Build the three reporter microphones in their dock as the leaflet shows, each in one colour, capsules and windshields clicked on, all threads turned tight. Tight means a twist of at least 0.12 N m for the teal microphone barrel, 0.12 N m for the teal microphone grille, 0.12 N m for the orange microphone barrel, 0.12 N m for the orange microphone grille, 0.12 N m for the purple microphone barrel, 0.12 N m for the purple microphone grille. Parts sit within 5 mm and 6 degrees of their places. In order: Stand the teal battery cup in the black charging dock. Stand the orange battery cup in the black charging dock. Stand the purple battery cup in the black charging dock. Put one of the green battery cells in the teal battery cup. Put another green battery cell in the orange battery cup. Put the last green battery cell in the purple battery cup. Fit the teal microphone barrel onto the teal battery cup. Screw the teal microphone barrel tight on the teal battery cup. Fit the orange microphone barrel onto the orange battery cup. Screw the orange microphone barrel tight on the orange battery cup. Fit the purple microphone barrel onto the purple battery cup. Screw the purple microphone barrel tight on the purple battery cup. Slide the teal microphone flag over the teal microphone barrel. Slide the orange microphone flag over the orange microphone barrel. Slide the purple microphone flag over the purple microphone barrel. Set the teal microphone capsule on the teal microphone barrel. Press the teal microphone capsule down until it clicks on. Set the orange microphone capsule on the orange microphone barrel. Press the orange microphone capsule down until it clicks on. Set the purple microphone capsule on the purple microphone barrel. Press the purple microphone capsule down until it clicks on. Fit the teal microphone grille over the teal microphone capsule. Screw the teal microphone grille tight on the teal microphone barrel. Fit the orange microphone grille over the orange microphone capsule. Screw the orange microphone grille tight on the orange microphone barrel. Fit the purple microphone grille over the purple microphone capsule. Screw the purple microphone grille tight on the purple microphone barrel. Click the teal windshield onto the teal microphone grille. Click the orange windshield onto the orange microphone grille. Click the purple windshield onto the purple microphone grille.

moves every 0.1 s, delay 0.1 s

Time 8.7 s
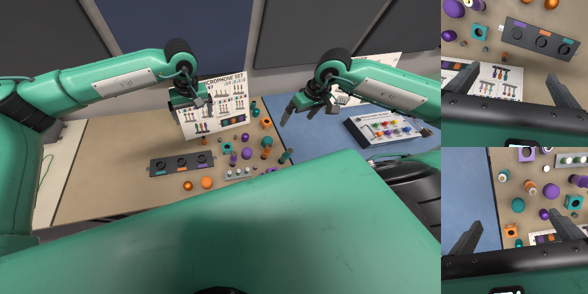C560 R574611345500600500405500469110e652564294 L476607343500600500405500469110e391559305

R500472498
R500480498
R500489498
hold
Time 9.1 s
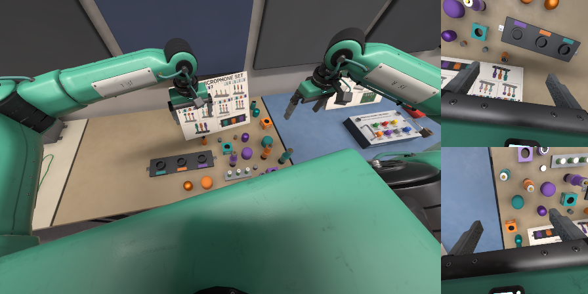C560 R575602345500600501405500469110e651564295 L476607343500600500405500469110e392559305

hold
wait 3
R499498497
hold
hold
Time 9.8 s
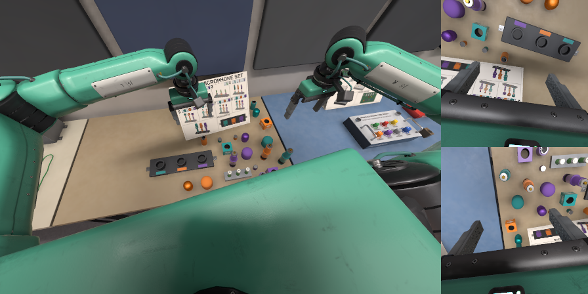C560 R574602345500600500405501470110e651564295 L476607343500600500405500469110e392559305

hold
B502504498
B508515493
B515528486
B521539481
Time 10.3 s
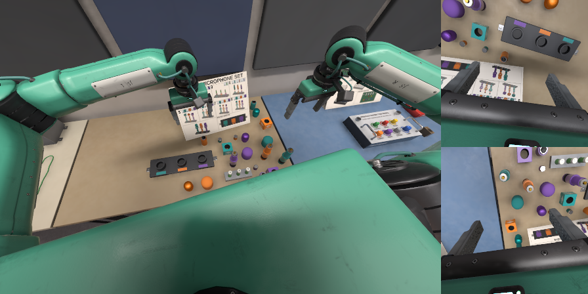C560 R574603345500600501405500470110e647566296 L475607343500600500405500469110e387559306

B525546478
B526549477
L502499499 B525546478
B521539481
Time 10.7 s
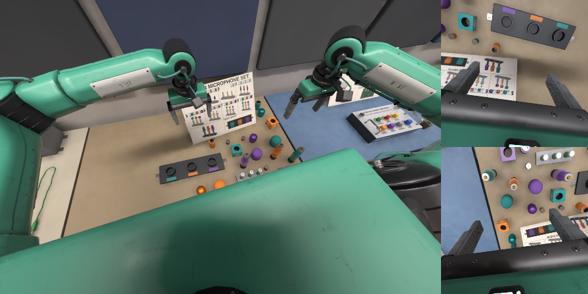C560 R574602345501600500405501469110e650565295 L476607343501600500405501469110e391559306

B515528486
B508515493
hold
hold
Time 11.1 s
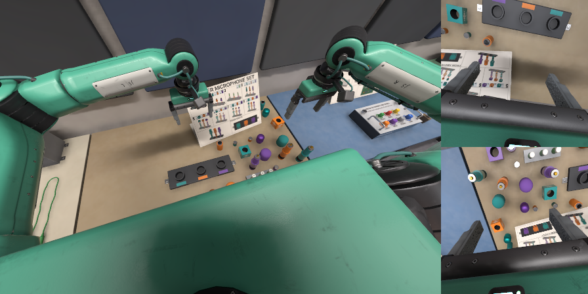C560 R575602344501600500405501470110e653563295 L477607342501600500405501469110e394559305

hold
hold
hold
hold
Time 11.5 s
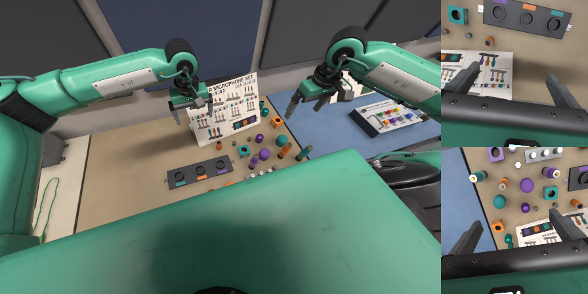C560 R574602345500600500405500470110e651565296 L476607343500600500405500469110e391559305

hold
hold
hold
hold
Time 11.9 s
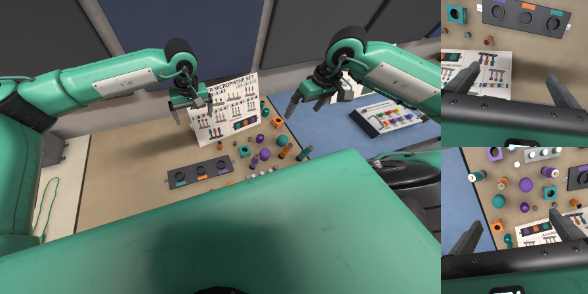C560 R574602345500600500405501470110e651564295 L476607343500600500405500469110e392559305

R499501498 L498501499
R499505498e499510502 L498505499e501507500
R499510498e499517502 L499511498e501513501
R500516499e499523502 L500516498e501518501
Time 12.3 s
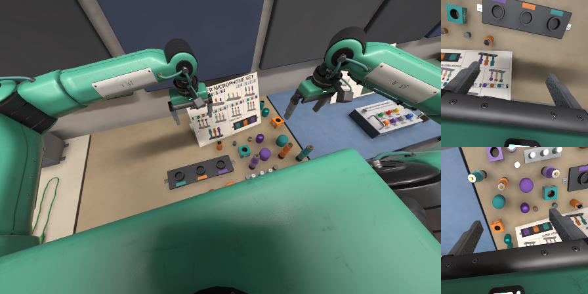C560 R574602344500600501405501470110e652564296 L476607343500600500405500469110e392559305

R500521499e499526502 L500520499e501522501
R500525498e499527501 L500526499e501526500
R500527498e500525500 L499528499e501526500
R499526498e500524500 L499525498e501525500
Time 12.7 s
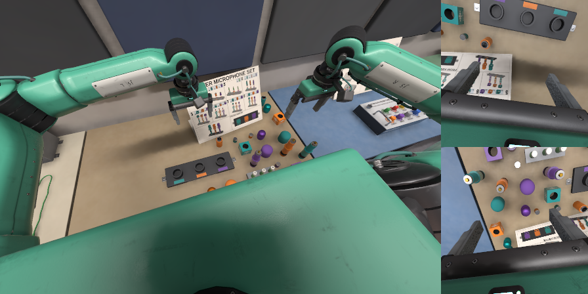C560 R574603344500600500405500470110e651565295 L476608343500600500405500469110e392561305

R499520499e499523501 L499520498e500522501
R500516499e499523502 L499517499e501519501
R500519498e499524501 L499520499e501521501
R500519498e499524501 L500519499e501521501
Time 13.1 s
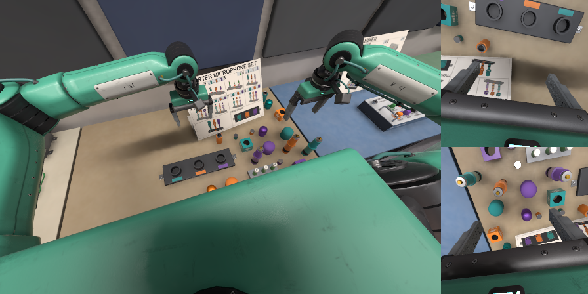C560 R574604345500600500405501469110e652564295 L476609343500600500405500469110e392560305

R500519499e499524502 L500519499e501520501
R500520499e499525502 L499520498e501521500
R499521498e499526502 L499522498e500523500
R499520498e499526502 L499521499e501523500
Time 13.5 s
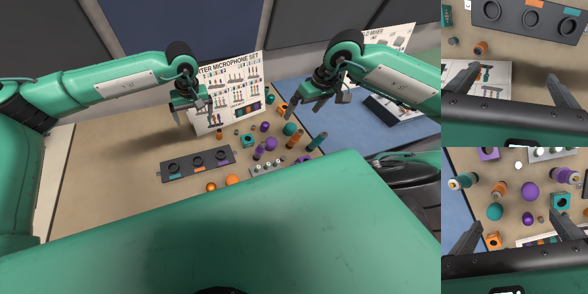C560 R574604345500600500405501470110e652565295 L476609343500600500405500469110e392561305

R500521499e499526501 L499521499e501523500
R500518499e499522501 L500518499e501520500
R500514498e499518501 L500514499e501515501
R499514498e499519502 L499513498e501515501
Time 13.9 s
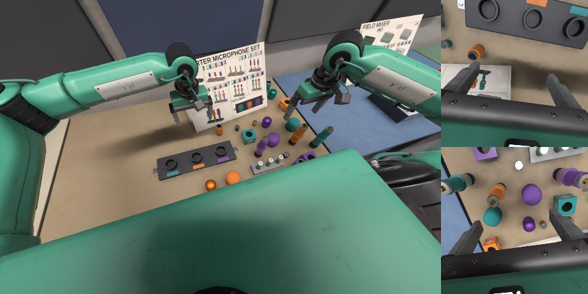C560 R574604345500600500405500470110e652566295 L476609343500600500405500469110e392562305

R499512498e498523503 L499512498e501517501
R500507499e498520503 L499508499e501513501
hold
hold
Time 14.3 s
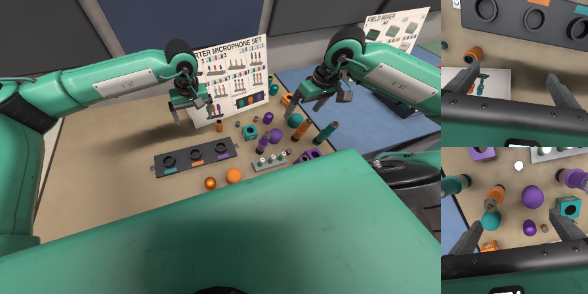C560 R574602345500600500405501470110e651565296 L476607343500600500405500469110e392559305

hold
hold
hold
hold
Re501493500
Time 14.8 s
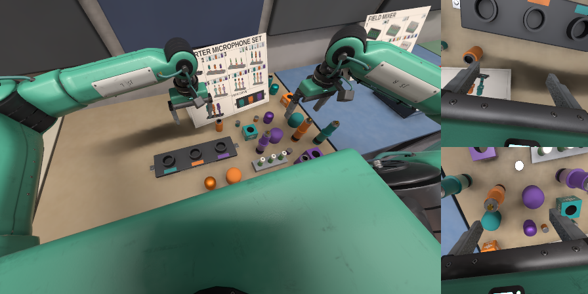C560 R574602345500600500405501470110e651565296 L476607343500600500405500469110e392559305

Re502487499
hold
Re501494501
hold
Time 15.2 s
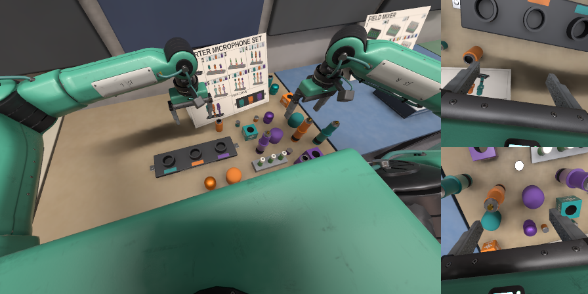C560 R574602345500600500405500469110e652560295 L476607343500600500405500469110e392559305

Re501495501
hold
hold
hold
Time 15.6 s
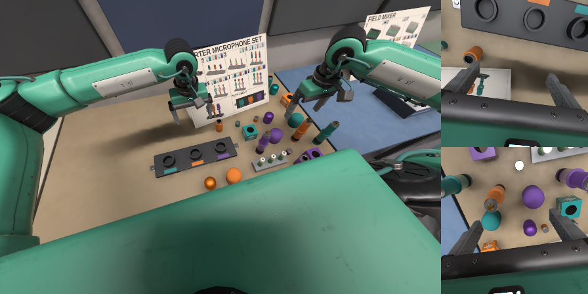C560 R574602345500600500405500469110e652558295 L476607343500600500405500469110e392560305

hold
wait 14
R506496506500509500460 L492497495500499500500
R514493515500519500460 L482494491500497500500
R522493526500532500460 L469489486500495500500
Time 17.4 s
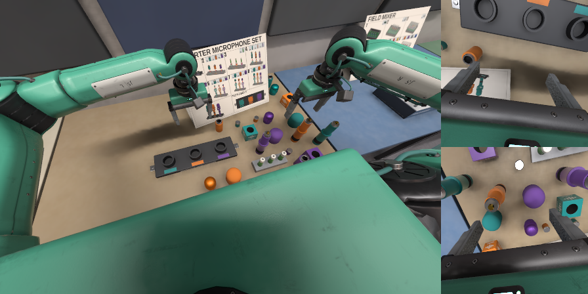C560 R576602347500600500402500479091e652558294 L474607342500600500405500467110e388559303

R528494535500543500475 L459486481500494500500
R529495539501548500500 L454485479500493500500
R526496540501550499500 L454485479500492500500
R522496541500550499500 L454485479500492500500
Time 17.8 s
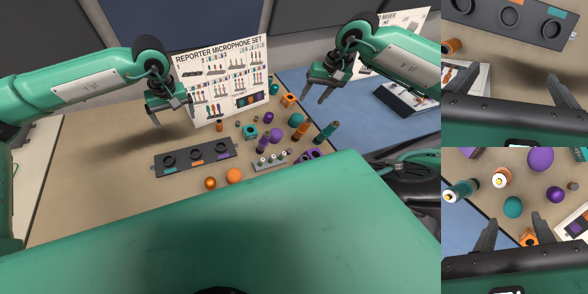C560 R588599363500600500409500542055e651561297 L456601334501600501409501458110e372557290

R517496541500550500500 L454485480499493500500
R512496540501550499500 L454485480499493500500
R508496540501550499500e480520530 L454485479500493500500
R504495540500550499500e478512532 L454485479500493500500
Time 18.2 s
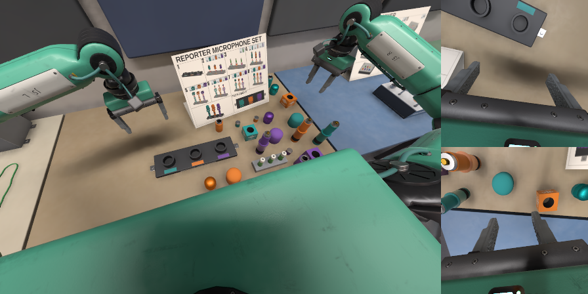C560 R595598381500600500464500593055e644570308 L437595325501600500414501448110e357554273

R501495540500550499500e478502532 L454485479499492501500
R496495540501550499500e477497532 L454485479499492501500
R492495539501550499500e475496532 L454485479500493500500
R487494539501550499500e472494533 L454485479500493500500
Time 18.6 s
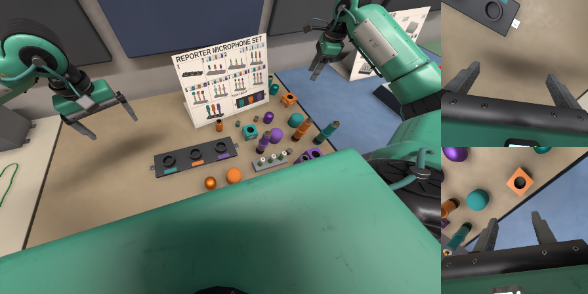C560 R596597399500600499539501592055e634570322 L417588316500600500421500439110e347552253

R483494539501550499500e469495532 L454485480500492500500
R480494539501550499500e466491533 L454486480499492500500
R476495539501550499500 L454486479499493500500
R471494539502551499500 L455485479500493501500
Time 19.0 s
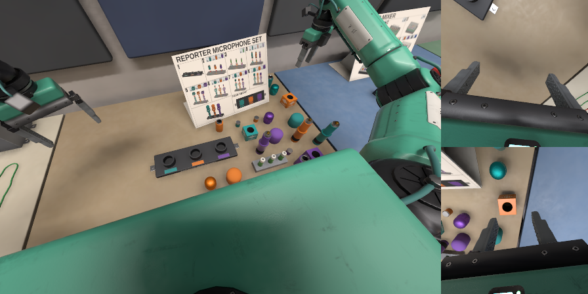C560 R587595418500600499595501531055e620566336 L394581306501600500429501429110e342551233

R467495537501550499500 L455485480500493501500
R466494535501546499500 L455485480500492500500
R466495531501541499500 L455485480500492500500
R474496522501530499500 L458486481500493501500
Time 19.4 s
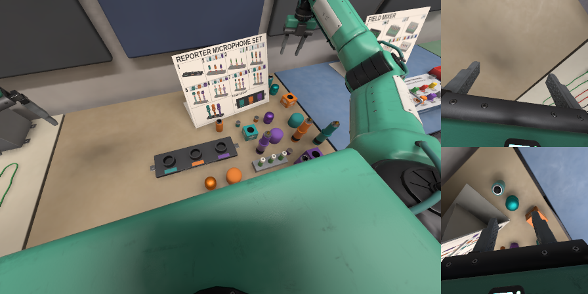C560 R575594432500600499595500469055e600563348 L377575298501600500437501422110e341552216

R484497513501519499500 L464488483500495501500
R493497506502509500500 L476491488500496500500
R498499501 L486494492
L494497496499499501500
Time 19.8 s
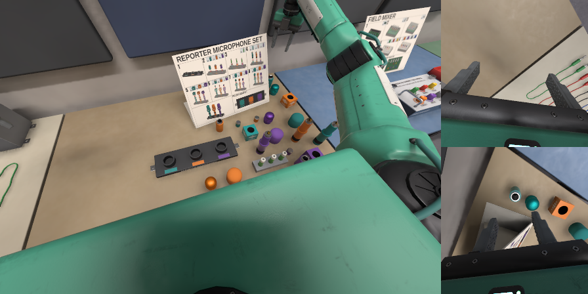C560 R569593438500600500584500446055e594562351 L362571292501600500443501418110e342552208

hold
L501499500
hold
hold
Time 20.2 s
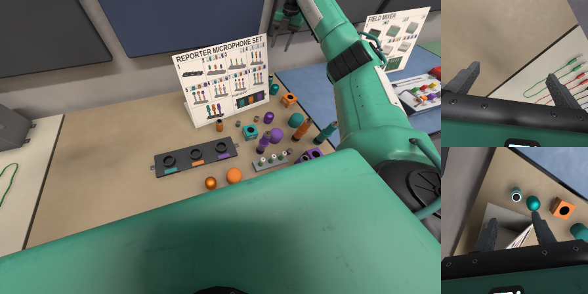C560 R569594438500600500584500446055e594562350 L362571291500600499443500418110e342552208

hold
R501499499 L501499499
L501498499
R501499499
L501499499
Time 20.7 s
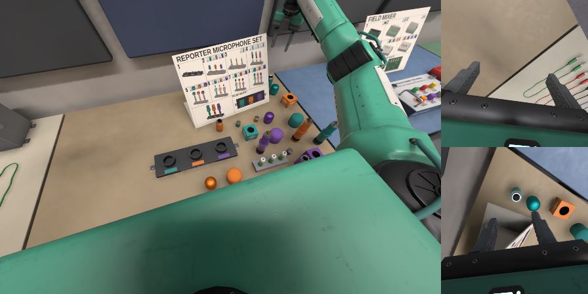C560 R569593438500600500585500447055e594562351 L362570291500600500443500418110e342552208

hold
hold
R501505496
R501513494499500500500
R501521495
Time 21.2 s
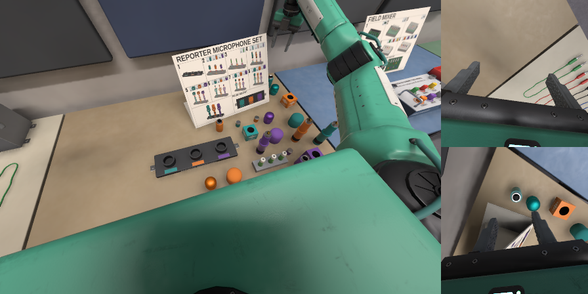C560 R569596437500600500585500447055e595563350 L362571291500600500443500418110e342552209

R501525497 L501499499
R501528498
R501527499
R500527499
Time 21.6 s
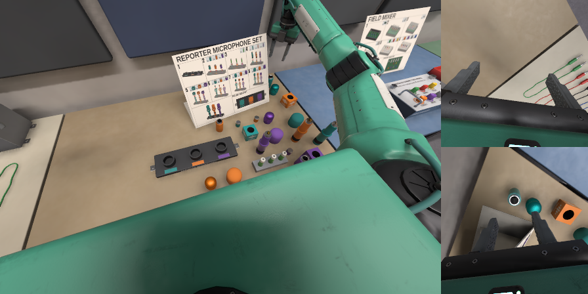C560 R569607436500600499585500447055e596569349 L362571291500600499443500418110e342552208

R500528499
R501528499
R501527499
R501527499
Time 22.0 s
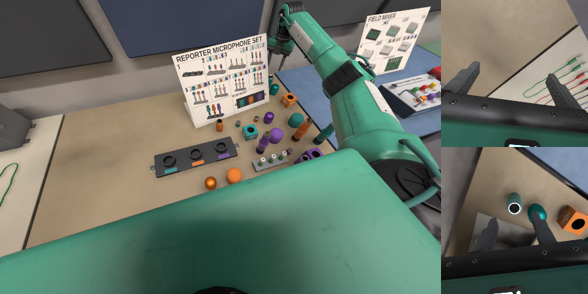C560 R569619436500600499585500447055e597575348 L362571291500600499443500418110e342552208

R500527499
R500527499
R501526499
R501517499
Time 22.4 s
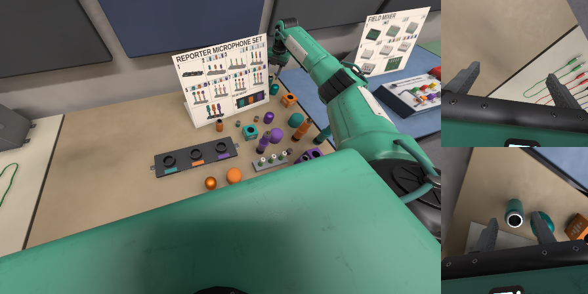C560 R569632436500600499585500447055e595580347 L362571291500600500443500418110e342552208

R501508499
R500502499
hold
hold
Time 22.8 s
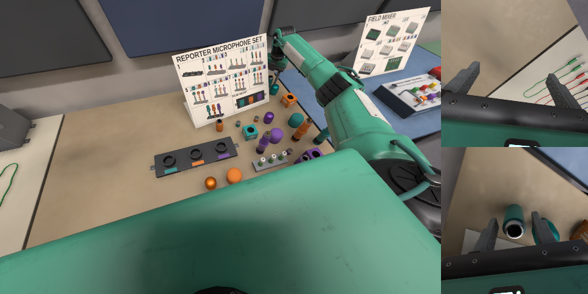C560 R569636436500600499584500447055e595581347 L362571291500600500443500418110e342552208

R501499499500500500469
hold
hold
hold
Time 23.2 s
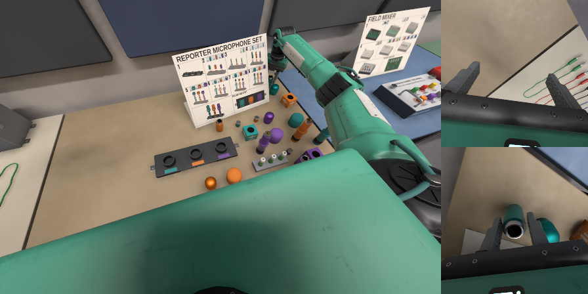C560 R569636436500600499584500446033e595580347 L362571291500600499443500418110e342552208

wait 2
R500498499
Re499493502
R500498499501500500500e503486503
Re503484503
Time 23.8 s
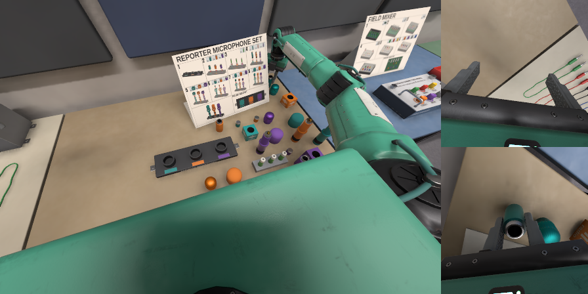C560 R569636436500600500585500447033e596578347 L362571291500600499443500418110e342552208

R502498499e501485503
Re499486504
Re499486503
Re499487502
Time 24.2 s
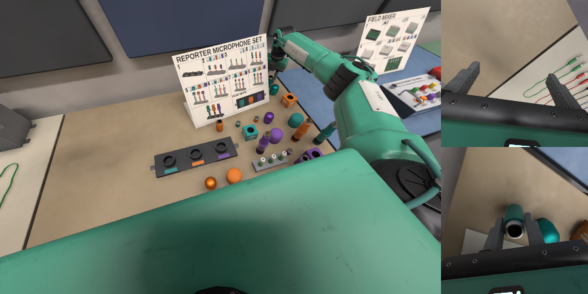C560 R569636436500600500585500447033e598571348 L362571291500600499443500418110e342552208

R501498499
hold
hold
R500489499
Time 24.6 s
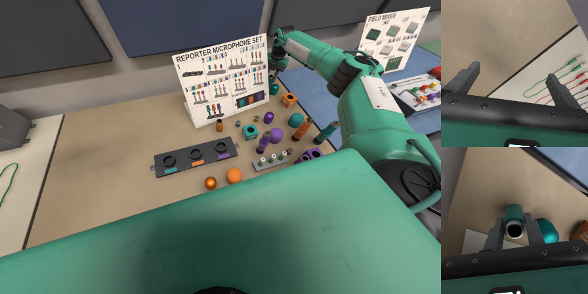C560 R569636436500600500585500447033e598569348 L362570291500600499443500418110e342552208

R501476499
R501460498
R500449498
R500443499
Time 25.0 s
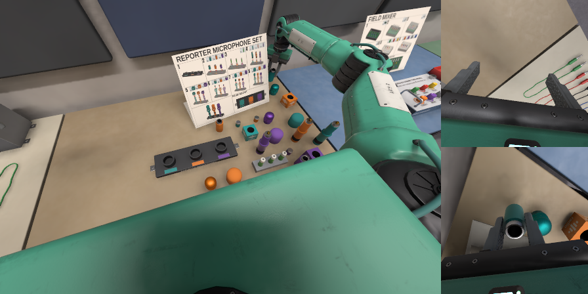C560 R569617436500600500585500447033e600562348 L362570291500600499443500418110e342552208

R500443499
R499444498
R498446495
R494453486
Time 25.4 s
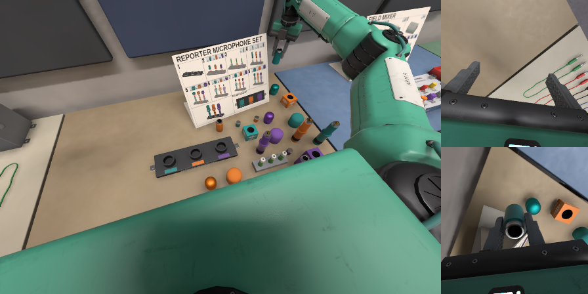C560 R568593435500600500585500447033e600552348 L362571291500600499443500418110e342552208

R489462475500499500500
R483475463499498500500
R478488455499498501500
R474500453499498501500
